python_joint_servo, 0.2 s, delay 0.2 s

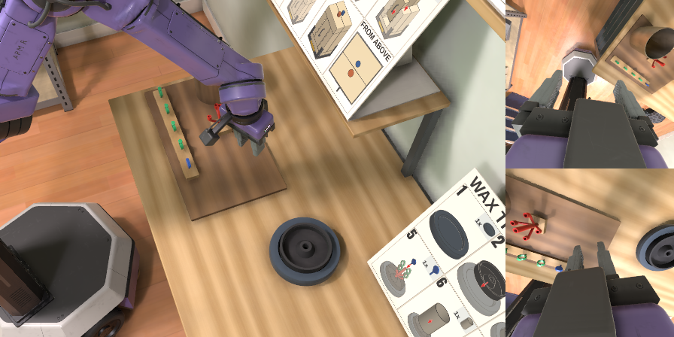R joints 154 15 -35 109 28 -43 -46, 426 -489 123, 14 3 -99, 12 -99 -1, 28. L joints 128 5 75 76 94 110 -149, 461 -52 309, 0 0 -100, 0 -100 0, 94. Torso joints 730. Base. Camera -30 -946 1010, 39 39 -84, 71 -71 0
right.servo_j([2.685, 0.258, -0.608, 1.910, 0.484, -0.742, -0.807])
right.gripper.move(0.028)
left.servo_j([2.233, 0.092, 1.312, 1.331, 1.634, 1.915, -2.607])
left.gripper.move(0.094)
torso.move(0.730)
base.move(0.000, 0.000, 0.000)

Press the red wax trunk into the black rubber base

right.servo_j([2.747, 0.140, -0.374, 2.044, 0.468, -0.639, -0.829])
left.servo_j([2.232, 0.092, 1.312, 1.331, 1.633, 1.914, -2.607])
